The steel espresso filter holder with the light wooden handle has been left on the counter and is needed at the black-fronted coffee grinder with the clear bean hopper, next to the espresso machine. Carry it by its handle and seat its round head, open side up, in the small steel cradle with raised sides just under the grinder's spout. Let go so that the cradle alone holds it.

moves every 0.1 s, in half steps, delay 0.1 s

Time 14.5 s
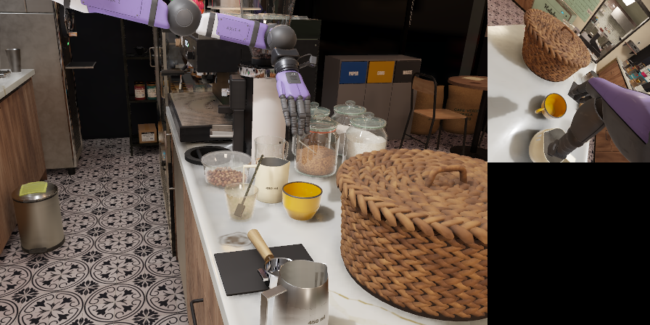C521 R535572520500600501523501403093t515490622i521603619m504605623r487605619l472601598e458510553

hold
B505500500
B518500500
B535500500
B546500500
B547500500
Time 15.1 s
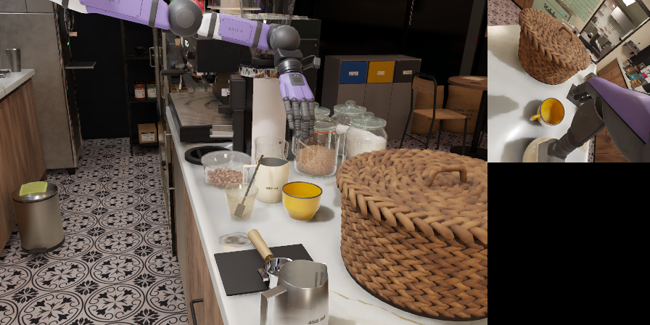C521 R537572507500600500523500403093t515490622i521603619m504605623r487605619l472601598e460510541

B538500500
B522500500
hold
hold
hold
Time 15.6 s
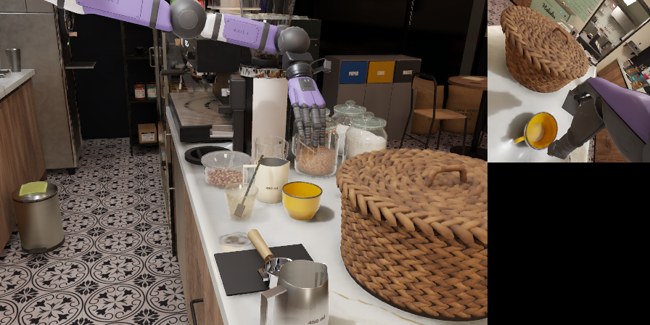C521 R540572497500600501523501403093t515490622i521603619m504605623r487605619l472602598e463510530

hold
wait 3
Rr500499500
Ri501500500m501500500r500482503l500494503
Ri502500500m502500500r501452496l501474507
Rr502437476l507445496
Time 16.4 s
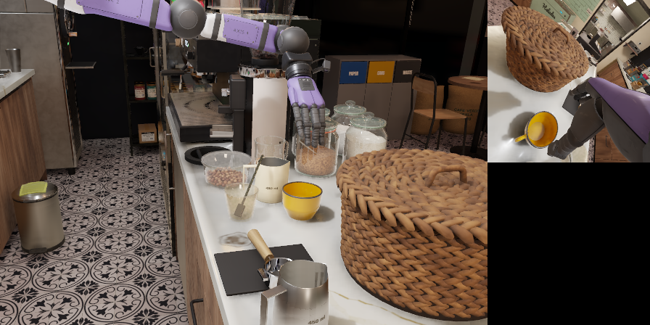C521 R540572497500600501523501403093t515490622i522603619m504605623r487596621l472599600e463510531

Ri502500500r503446462l509440476
Rr503469462l508457467
Rr501489481
Rr501498494l502496491
Rt500504500i500497501m500496500r500499495l502498495
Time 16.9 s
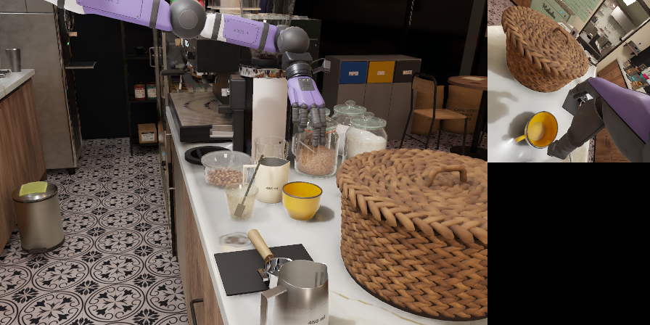C521 R540572497500600501523501403093t515490622i524603619m506605623r491532583l480534576e463510531

R500506494500502500500t500512500i500490503m500488500
R499512486500504498500t500509502i500497501m500496501
R496522470500506496500t500502500i500501500m500498500
R492534456500510492500t500503500i500496501m500496500
R487546437501514490500t500500499i500496501m500497499
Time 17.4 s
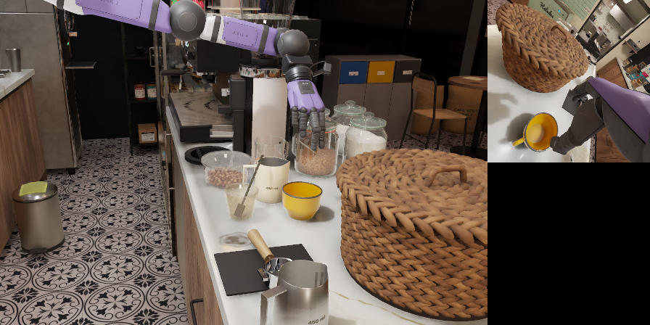C521 R540575494502600501521500402085t515499623i524599621m506599624r491531579l482532571e463512529

R482554427501518488500t500502499m500496499
R476558421501520488500t500502500i500498500m500499500
R470558420501520488500t500516500i499492501m500492500r500499496l501500498
R462556420501522488500t500502500i500498500m501499500r500500499l501501500
R456554423501522488500
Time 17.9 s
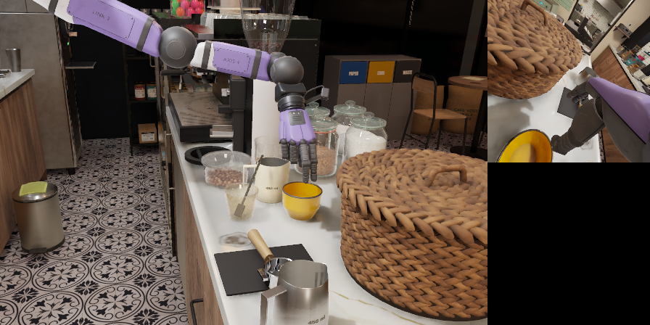C521 R535589475512599500504500400075t515503622i524593622m506593623r491531578l482532570e457528519

R452552425501524488500i500503500
R446552425499524488500m500501500l500500501
R440548427499524488500
R436546432499524488500
R443536443499522490500
